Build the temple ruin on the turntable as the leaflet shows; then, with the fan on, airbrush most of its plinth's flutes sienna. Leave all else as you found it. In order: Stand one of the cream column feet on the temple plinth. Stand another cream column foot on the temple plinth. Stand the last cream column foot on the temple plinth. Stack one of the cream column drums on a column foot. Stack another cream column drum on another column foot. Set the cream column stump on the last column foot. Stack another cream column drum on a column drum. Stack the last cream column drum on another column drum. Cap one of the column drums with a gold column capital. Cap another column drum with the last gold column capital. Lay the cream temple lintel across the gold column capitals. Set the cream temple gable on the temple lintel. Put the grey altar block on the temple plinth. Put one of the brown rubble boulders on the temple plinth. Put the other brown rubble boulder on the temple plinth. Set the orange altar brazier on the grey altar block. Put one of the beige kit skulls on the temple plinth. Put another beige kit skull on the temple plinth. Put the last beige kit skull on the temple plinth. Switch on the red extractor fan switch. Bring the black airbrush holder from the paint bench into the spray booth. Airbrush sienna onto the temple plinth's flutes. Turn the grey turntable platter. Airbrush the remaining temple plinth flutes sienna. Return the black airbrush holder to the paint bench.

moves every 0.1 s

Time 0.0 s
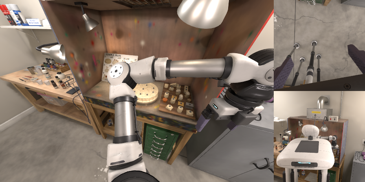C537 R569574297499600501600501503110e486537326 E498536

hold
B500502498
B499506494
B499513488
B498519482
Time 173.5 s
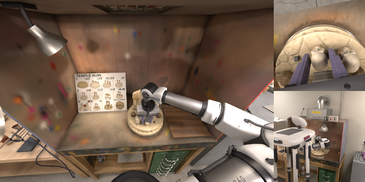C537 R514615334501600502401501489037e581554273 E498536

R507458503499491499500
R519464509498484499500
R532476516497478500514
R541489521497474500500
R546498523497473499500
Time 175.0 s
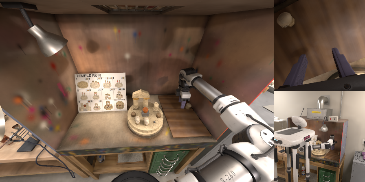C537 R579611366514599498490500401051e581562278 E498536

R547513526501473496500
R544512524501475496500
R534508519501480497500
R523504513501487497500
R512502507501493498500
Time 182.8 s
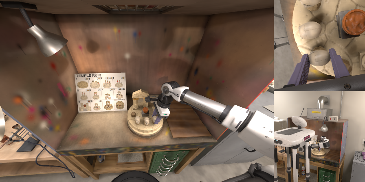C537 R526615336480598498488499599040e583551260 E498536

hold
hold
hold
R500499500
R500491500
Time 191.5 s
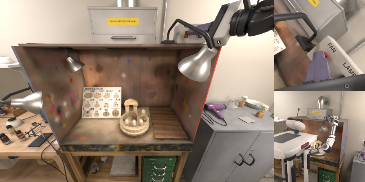C523 R550477358444501583541414528000e580546251 E500523

R495500512
R499500511
R500500506
R502502496500500500500
R506501487
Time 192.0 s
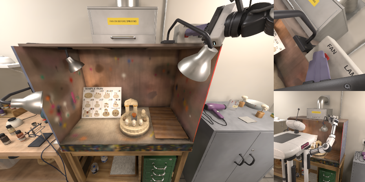C524 R550477359444500583541414528000e580545253 E500523

R518501483
R526503486
R523508491502499497500
R514513494505498493500
R508522495509498486500
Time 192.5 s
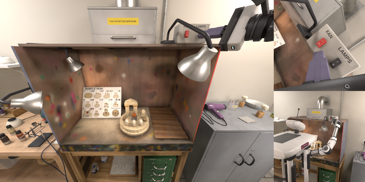C523 R560481353443500582534409524000e583551250 E500523

R505531494512497480500
R505539492515496476500e511539501
R504545492516495474500e510544501
R504548492517495474500e508545500
R504548491517495474500e506542500
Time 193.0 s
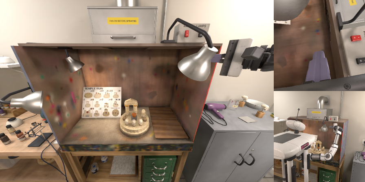C523 R563504349438504578488401496000e588571250 E500523

R504548492516495473500e503542499
R503548494517495473500
R502549496517495473500
R501550498516495473500
R499551500514493473500
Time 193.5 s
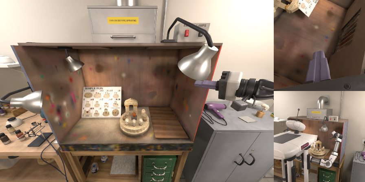C523 R564530347435513575444425465000e588593250 E500523

R497551501511491472500
R495551503508489472500
R495551505505488471500
R494552507504487471500
R493552509503487471500
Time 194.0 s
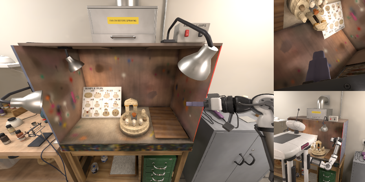C523 R562556349434537565425463445000e586603253 E500523

R492553510503487471500
R492553511503487470500
R493552512504487470500
R493551510504487471500
R494549506503487471500
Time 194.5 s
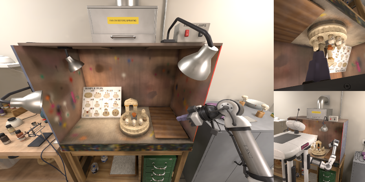C523 R558587355451569553436513424000e585606256 E500523

R496546503503487471540
R496543500504486472540
R496541496503484474540
R495538491501479479540
R495536486498475483540
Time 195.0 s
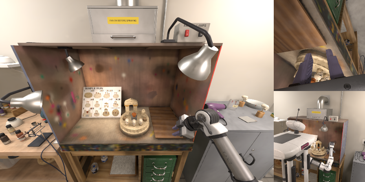C523 R556610353471585544477538411035e584610254 E500523

R496533482497473484534
R496531479497472484500
R497528476497472485500
R498527474497472485500e504487481
R499526472497473484500e505483478
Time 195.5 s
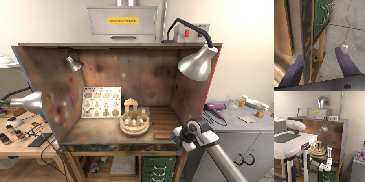C523 R554628341481595526536531412062e585611247 E500523

R499526471497473484500
R499526472497472485500
R499526473497472485500
R499525473497473485500
R499522475497475486500
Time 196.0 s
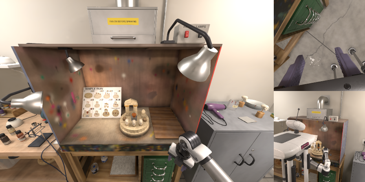C523 R553642326499599515581509442062e585608237 E500523

R500517481498481489500
R500512488499488493500
R500506494499494496500
hold
hold
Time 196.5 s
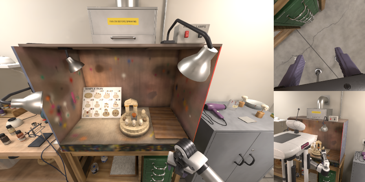C523 R553646321507599513590500456062e585606232 E500523

hold
hold
hold
B501502500
B501505501
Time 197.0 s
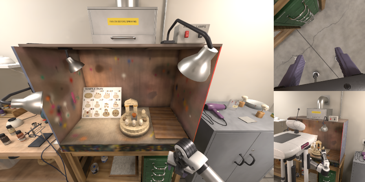C523 R553646321507599513590500456062e585606233 E500523

B501508502
B500510503
B501513503
B501515504
B501518505
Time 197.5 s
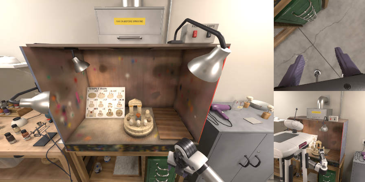C523 R553646321507599513590500456062e586606232 E500523

B501521505
B502523505
B502525506
B502527507
B502529508
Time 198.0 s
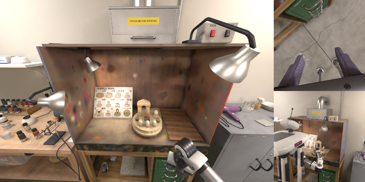C523 R553646321507599513590500456062e587606232 E500523

B502531508
B502534508
B502536509
B503537509
B503538510
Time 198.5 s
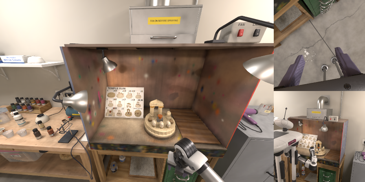C523 R553646321507599513590500456062e588606232 E500523

B503540510
B502541510
B502542510
B503543511
B503544511
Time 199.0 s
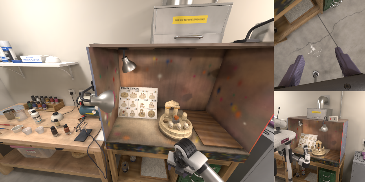C523 R553646321507599513590500456062e588606232 E500523

B503545511
B503545511
B503545512
B503545512
B503546511
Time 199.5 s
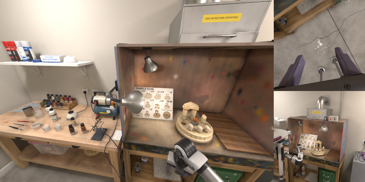C523 R553646321507599513590500456062e588606232 E500523

B503546511
B503545511
B503544511
B503543511
B502543511
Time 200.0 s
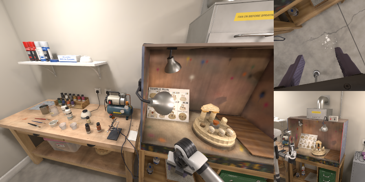C523 R553646321507599513590500456062e588606232 E500523

B502542511
B503541510
B503540510
B503538510
B502536509
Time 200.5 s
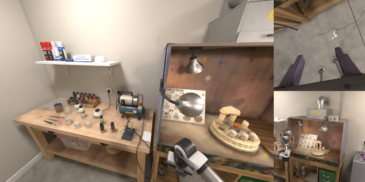C523 R553646321507599513590500456062e588606232 E500523

B502535508
B502533508
B502531508
B502529508
B502527507
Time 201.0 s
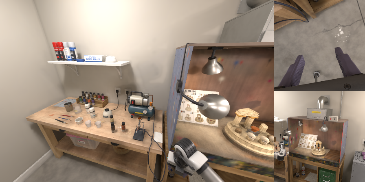C523 R553646321507599513590500456062e587606232 E500523

B502525506
B502522505
B501520505
B501517504
B501515504
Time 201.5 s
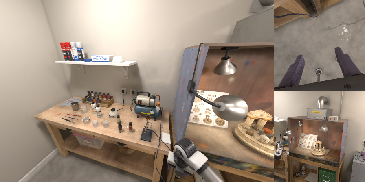C523 R553646321507599513590500456062e586606232 E500523

B501512503
B501509503
B501507502
hold
hold
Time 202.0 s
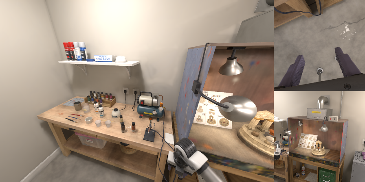C523 R553646321507599513590500456062e585606232 E500523

hold
hold
hold
hold
R497494509500499500503
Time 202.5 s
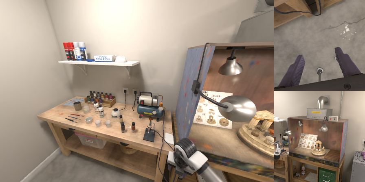C523 R553646321507599513590500456062e585606233 E500523

R493487520
R490481532500498500500e507478538
R488476541500497500500e506466548
R486474546500497500500
R485475547500497500500
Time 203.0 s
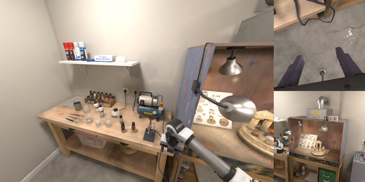C523 R547634342506599513592500460065e588594254 E500523

R485478548500496500500
R485480549501496500500
R484482550501496500500
R484484551501496499500
R484487551501496499500
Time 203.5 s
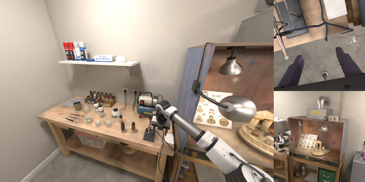C523 R538624369505599514594500467065e580585282 E500523

R484490551501497500500e475493545
R484492551500497500500
R485495548500497500500
R489497538501497500500
R493498525
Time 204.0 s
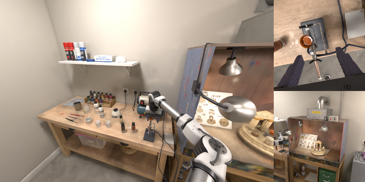C523 R530620393504599514596500472065e566581304 E500523

R498499513501499499500
R500500504
hold
hold
hold
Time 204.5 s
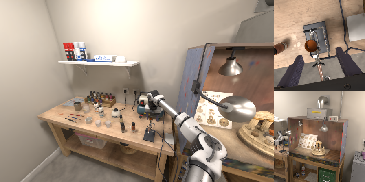C523 R530620396504599514596500473065e564580307 E500523

hold
hold
hold
hold
hold
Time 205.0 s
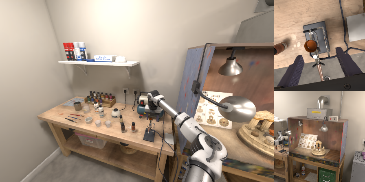C523 R530620395504599514596500473065e564580306 E500523

hold
hold
hold
hold
hold
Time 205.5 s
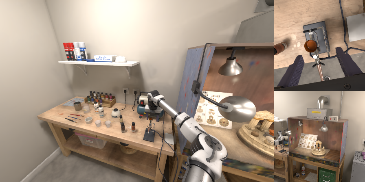C523 R530620395504599514596500473065e564580306 E500523

hold
hold
hold
hold
hold
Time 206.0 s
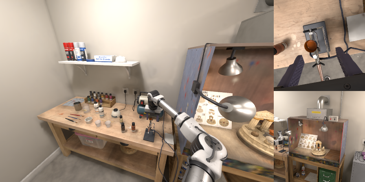C523 R530620395504599514596500473065e564580306 E500523

hold
hold
hold
hold
hold
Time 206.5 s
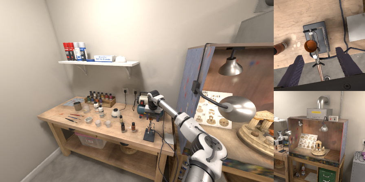C523 R530620395504599514596500473065e564580306 E500523

hold
R500509501
R500519502
R500529503
R500534503501501501500
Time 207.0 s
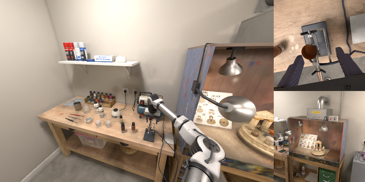C523 R530630396504599514596500473065e564583307 E500523

R500533501
R500528500500500500500
R500521500
R499514500
R500506500
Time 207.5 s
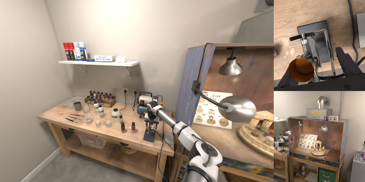C523 R530642397504599515596500472065e564590306 E500523

R500502500e500506499
Re500503500
R500500500500500500460
R500499500500500500460
R500500500500500500460
